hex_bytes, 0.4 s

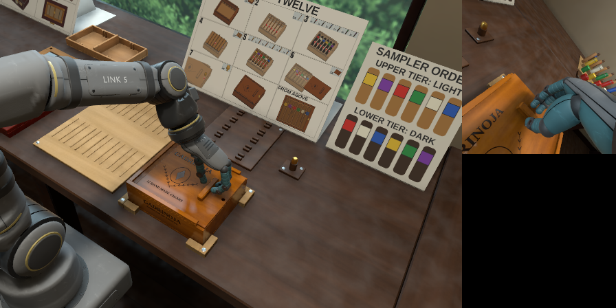R 7 583 503, -6 100 1, 86 5 -51, 16, tips 13 26 104, 20 54 105, 6 54 105. Base. Camera 656, 6 71 71, 100 -8 0

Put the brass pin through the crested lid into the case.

B3897870B76E837841C227FD7DF80B7FF80F80B8008167FF800800800
